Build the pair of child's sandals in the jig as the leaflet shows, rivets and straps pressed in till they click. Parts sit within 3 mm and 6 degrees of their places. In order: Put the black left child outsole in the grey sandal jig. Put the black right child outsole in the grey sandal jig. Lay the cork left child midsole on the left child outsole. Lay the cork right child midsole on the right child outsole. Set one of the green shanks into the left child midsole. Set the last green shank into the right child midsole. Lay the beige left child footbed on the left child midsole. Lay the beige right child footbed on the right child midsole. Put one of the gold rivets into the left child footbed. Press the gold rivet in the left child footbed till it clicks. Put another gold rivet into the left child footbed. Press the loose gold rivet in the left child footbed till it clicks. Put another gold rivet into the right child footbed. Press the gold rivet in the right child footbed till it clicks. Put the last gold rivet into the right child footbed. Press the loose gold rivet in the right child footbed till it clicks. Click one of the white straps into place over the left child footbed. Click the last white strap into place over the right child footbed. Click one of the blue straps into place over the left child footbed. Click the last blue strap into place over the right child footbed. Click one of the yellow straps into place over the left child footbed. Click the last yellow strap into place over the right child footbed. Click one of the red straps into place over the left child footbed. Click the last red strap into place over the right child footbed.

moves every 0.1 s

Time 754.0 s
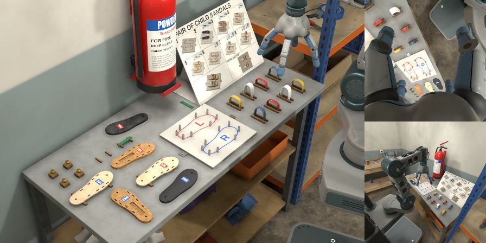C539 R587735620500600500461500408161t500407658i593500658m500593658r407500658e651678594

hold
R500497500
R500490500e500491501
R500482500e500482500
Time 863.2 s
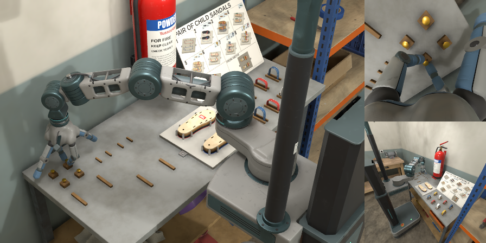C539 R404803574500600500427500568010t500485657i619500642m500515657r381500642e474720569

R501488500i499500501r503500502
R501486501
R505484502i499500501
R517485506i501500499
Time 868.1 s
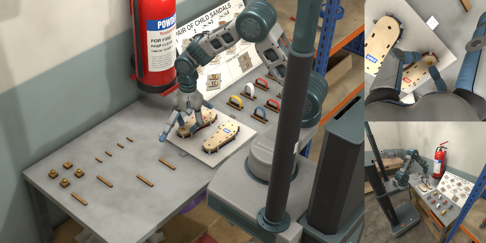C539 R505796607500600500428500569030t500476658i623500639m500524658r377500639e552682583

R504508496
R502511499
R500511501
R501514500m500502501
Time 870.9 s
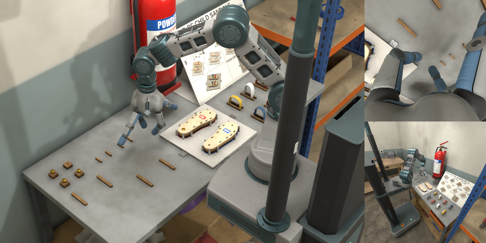C539 R473784591501600500428500569028t500477658i624500639m500524658r376500638e532684578

R451503477e460518494
R450505477e460521492
R451506476e460521492
R451507476e458521490
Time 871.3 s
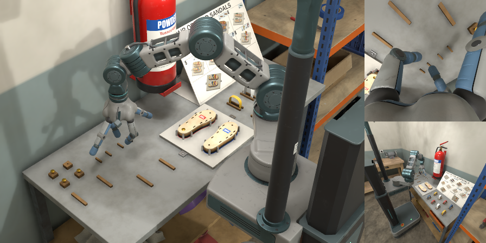C539 R451786581501600500428501569028t500477658i624500639m500524658r376500638e514692575

R452509477
R452511477500499500500
R452512477
R454513478
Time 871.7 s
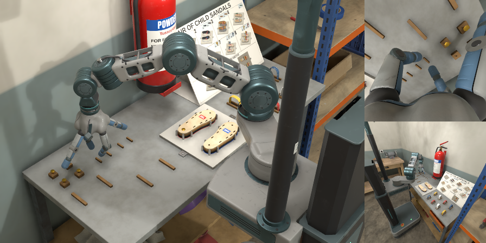C539 R428790570502600500427501568028t500477658i624500639m500524658r376500638e495702571

R459513480
R473514487
R487516494
R496510500
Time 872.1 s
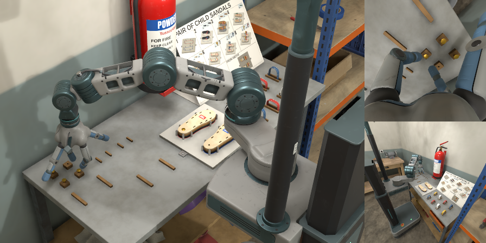C539 R415797564502600500427501568028t500477658i624500639m500524658r376500638e483710566

hold
R500500500
R501500500
R501502500t500501500m500499500
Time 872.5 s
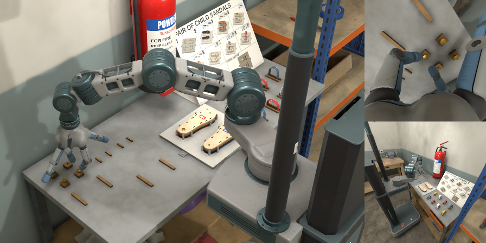C539 R415798564501600500427501568028t500477658i624500639m500524658r376500638e483710566

R501509500500500501500t500503499i499500501m500496499r501500501e502507501
R501517500t500503500i500500499m500496500r500500499
R501518500500500501500t500502499i499500501m500497499r501500501
R501514500t500499500i501500499m500501500r499500499
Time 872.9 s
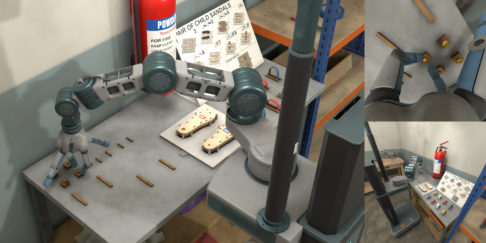C539 R415803564500600500427500568022t500479657i623500639m500520657r377500639e483714566

R501508500t500502499i499500501m500497499r502500501
Rt500499500i501500499m500501500r499500499
Rt500501500i498500501m500498499r502500501
Rt500503501i501500499m500497501r498500499
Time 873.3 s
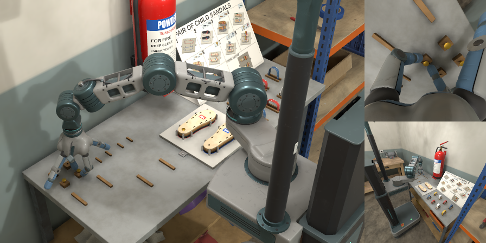C539 R416805564500600500427500568022t500479657i623500639m500520657r377500639e483714566

hold
Rt500504500m500497501
Rt500505500m500495500
Rt500505500m500495500
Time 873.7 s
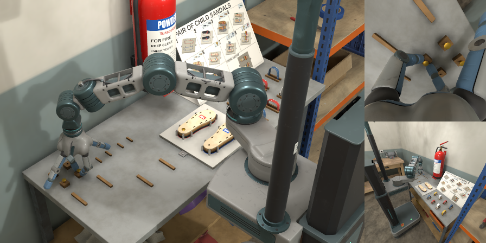C539 R416805564500600500427500568013t500484657i624500638m500516658r376500638e483714566

Rt500505500m500495500
Rt500501499i499500501m500497498r501500501
Ri496500504r503500502
R500500500i494500505r503500503
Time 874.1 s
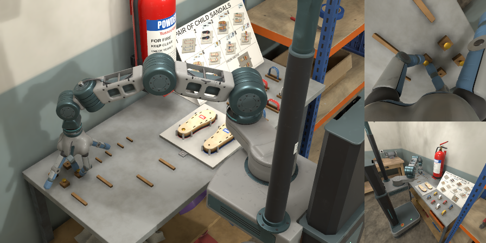C539 R416805564499600500427500568011t500486658i624500638m500515658r376500638e483714566

R500496500r504500503
R500491500t500502499r505500504
R500488500i497500502
R500488500
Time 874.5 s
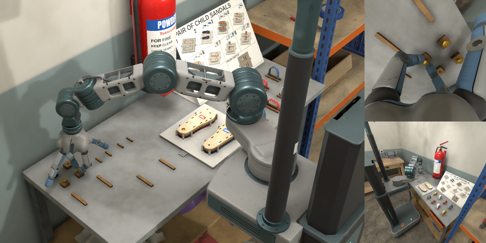C539 R415803564499600500427499568011t500485657i618500643m500515657r381500642e484713566

R502486501r502500502
R505484503
R518486511
R531490520
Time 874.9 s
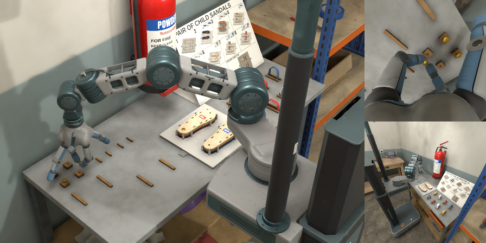C539 R419796565499600500427499568011t500485657i616500645m500515657r383500645e488708568

R541491527e536482518
R545490529
R546491530
R546493529
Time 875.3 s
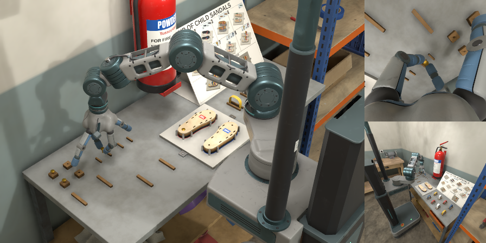C539 R437792577499600500427499568011t500485657i616500645m500515657r384500645e504699575

R546493530
R547494530e538484513
R547495530e540486511
R547496530
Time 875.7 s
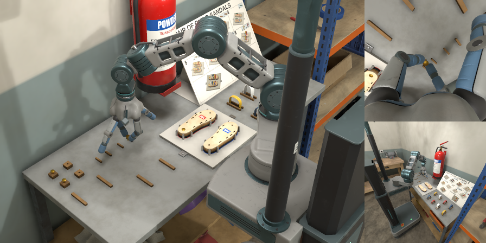C539 R455790588499600500427499568011t500485657i616500645m500515657r384500645e522691580

R546496530
R547498530
R547499530
R547500530
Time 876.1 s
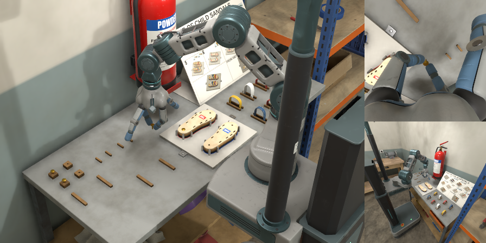C539 R478789603499600500427499568011t500485657i616500645m500515657r384500645e537685584

R546501530
R546502530e531497506
R547502530500501499500
R547503530
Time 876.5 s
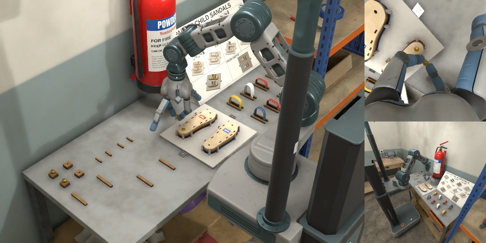C539 R498789616499600500427500568011t500485657i616500645m500515657r384500645e550683587

R546505531
R546506530
R545506529
R541507526
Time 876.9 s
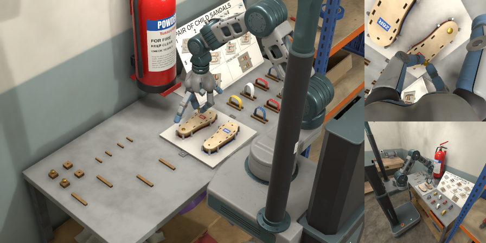C539 R518792628499600500427500569011t500485657i616500645m500515657r384500645e561682591

R529509519
R516510510
R506507504
hold
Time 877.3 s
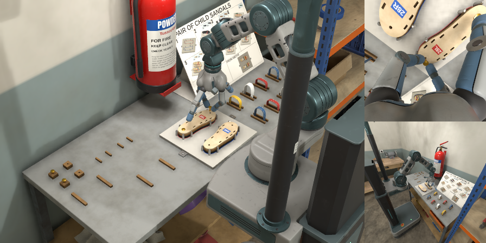C539 R527795634500600500427500569011t500485657i616500645m500515657r384500645e564683593

hold
hold
hold
hold
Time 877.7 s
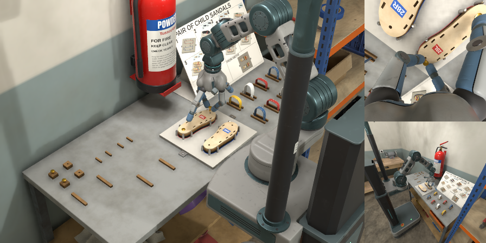C539 R527795634500600500427500569011t500485657i616500645m500515657r384500645e564683593

R500502499
R501504499
R501505499
R500505500
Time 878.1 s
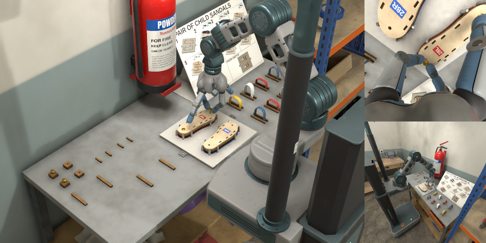C539 R527797633500600500427500569011t500485657i616500645m500515657r384500645e563684594

R500506500
R499506501e501505500
hold
hold
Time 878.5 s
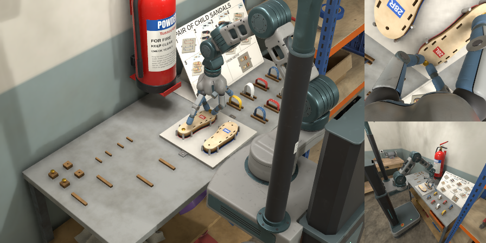C539 R527799633500600500427500569011t500485657i616500645m500515657r384500645e563685594

R500500500
hold
Rm500499500r499500499
Rt500501500r499500500
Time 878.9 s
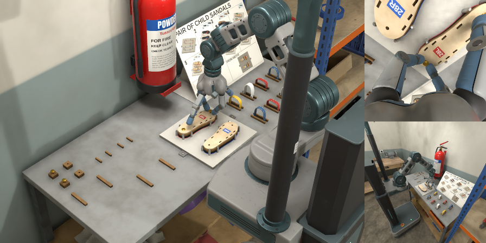C539 R527799633500600500427500569011t500485657i616500645m500515658r383500645e563685594

Rt500499500m500501500
Rt500497500m500502499r501500500
hold
hold
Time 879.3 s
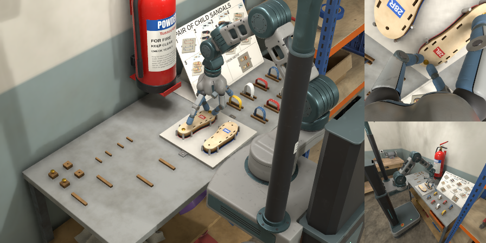C539 R527799633500600500427500569015t500483657i616500645m500517657r384500645e563685594

R500499500t500494500i504500497m500506500r496500497
R501494499t500493500i506500495m500507501
R502490498i506500495r495500496
R505493494i505500496r495500496
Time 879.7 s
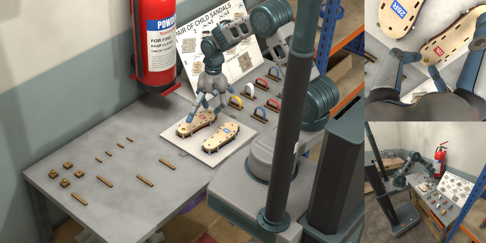C539 R528796633500600500427500569028t500476657i621500640m500523658r380500641e564684593

R509498491m500502500
R510501491
R508504493r499500499
R504508496
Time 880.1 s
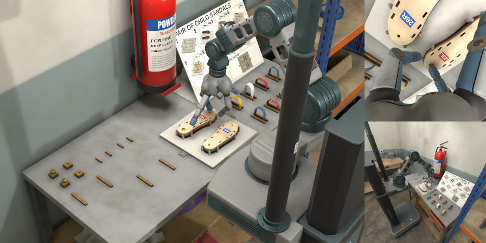C539 R531797630500600500427500569030t500476657i624500638m500524658r376500638e566682591

R501511499
R500512500
R501514500
R501517499
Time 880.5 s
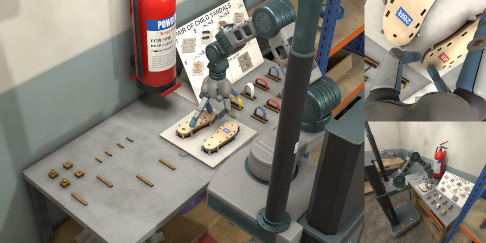C539 R530800630498600502427497569024t500476657i624500638m500519653r376500638e566683592

R502520498m500506504
R504519496m500510507
R506516494m500513509
R507505493m500516511
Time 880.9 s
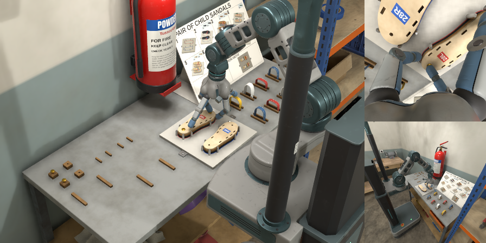C539 R530800631497600503427496569022t500476657i624500638m500517651r376500638e565684592

R507493493m500517512
R504485496m500516510
R501481499m500512506
R500485500m500498499
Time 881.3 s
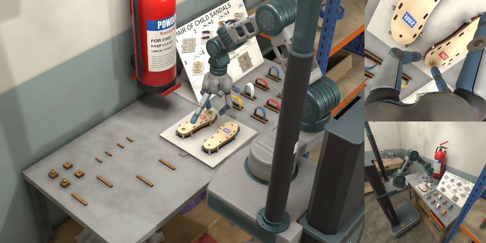C539 R531794629499600500427499569039t500476657i624500638m500534663r376500638e568681589

Rm500492496
Rm500491495
hold
R500499500t500501500m500497498
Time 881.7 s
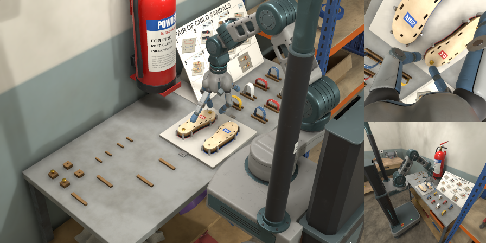C539 R531793629500600500427500569031t500476657i624500638m500525658r376500638e568680589

R499491499
R496483498m500499500
R487483494
R476488488e493499492
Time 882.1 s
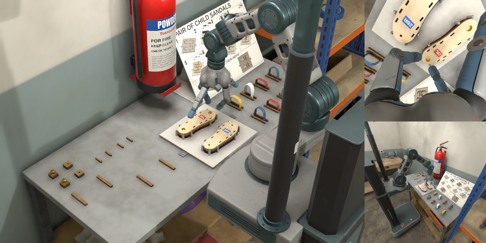C539 R528787627500600500427500569028t500477657i624500638m500524658r376500638e568678587

R463493482500499500500
R455495477
R450496475
R449496475
